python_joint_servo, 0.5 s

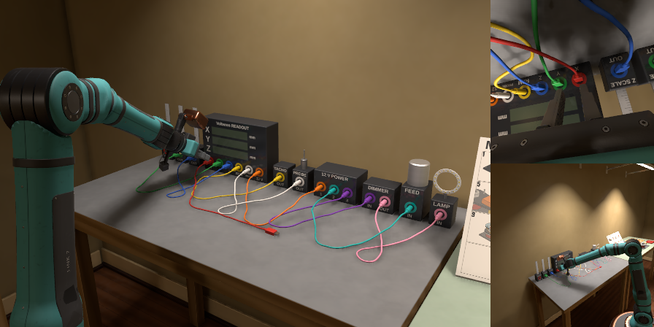R joints -46 8 108 -65 26 80, 682 523 68, 78 25 -57, -30 95 0, 26. Camera 23 -783 561, 50 80 -34, 84 -54 -3
arm.servo_j([-0.810, 0.146, 1.885, -1.138, 0.453, 1.401])
arm.gripper.move(0.026)

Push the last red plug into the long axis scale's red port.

arm.servo_j([-0.776, 0.039, 1.969, -1.082, 0.930, 1.682])
